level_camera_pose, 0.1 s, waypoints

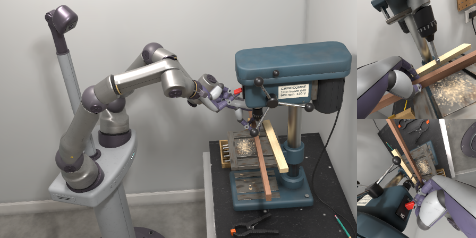R 107 844 1373, 88 -4 48, 3 100 4, 0, tips 24 49 88, 23 57 139, 6 36 99, -11 31 89. L 173 1065 1449, 22 95 -21, -98 22 -1, 11, tips 18 -48 134, 25 -76 137, 5 -76 137, -11 -43 121. Camera 1330, -6 56 82, 99 11 0
R527711593588496548503600504000t500500500i500500500m500500500r500500500 L543766612522595479402522499011t500500500i500500500m500500500r500500500

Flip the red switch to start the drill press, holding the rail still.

R527707593588495548503600504000i499494498 L543767612522595479402522499000t503476488i499512497m500512496r500498501
